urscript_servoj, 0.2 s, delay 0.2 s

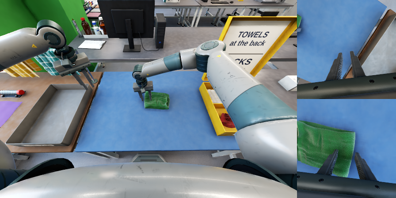R joints 88 5 -114 87 -92 74 -97, 576 17 29, 0 -14 -99, 0 99 -14, 54. L joints 88 61 -79 120 -86 99 -83, 508 334 246, 0 0 -100, -61 79 0, 24. Torso joints 740. Base. Head 0 54. Camera 129 2 655, 58 0 -82, 0 -100 0
servoj([1.5356, 0.0900, -1.9919, 1.5199, -1.6106, 1.2840, -1.6913]) # right
rq_move(148) # right
servoj([1.5431, 1.0723, -1.3799, 2.0993, -1.5047, 1.7198, -1.4542]) # left
rq_move(207) # left
set_torso([0.740])
set_base([0.000, 0.000, 0.0000])
set_head([0.0001, 0.9487])

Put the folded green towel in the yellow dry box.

servoj([1.5237, 0.0885, -1.9982, 1.5123, -1.6207, 1.2759, -1.6925]) # right
set_base([0.000, 0.000, 0.0002])
